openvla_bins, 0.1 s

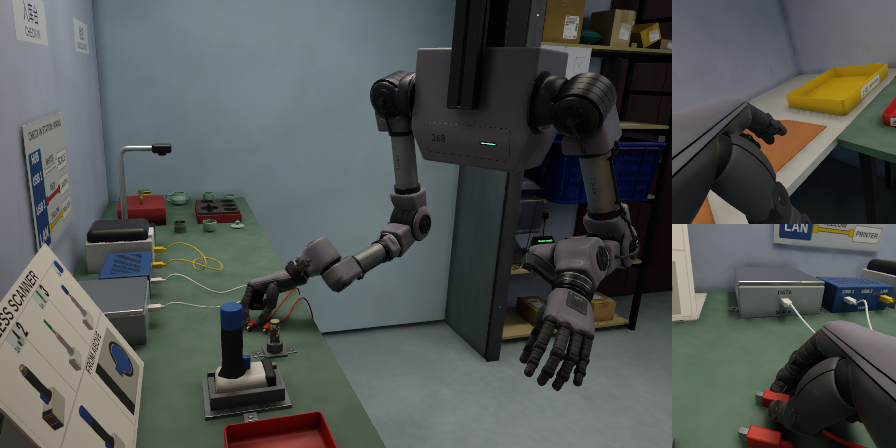R -193 225 1215, -29 93 -24, -94 -24 24, 5, tips 14 36 124, 21 56 126, 5 56 125, -11 40 64, -27 38 58. L 310 223 836, -46 89 5, 20 5 98, 96, tips 15 12 123, 26 -105 124, 5 -106 125, -16 -106 122, -40 -102 103. Base. Camera 569, 3 -96 -27

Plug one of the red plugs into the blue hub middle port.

128 125 127 126 130 127 0 128 129 129 128 127 128 128 127 128 128 128 126 128 128 128 128 128 128 128 128 128 255 128 128 128 128 128 128 128 128 128 128 128 128 128 128 128 128 128 128
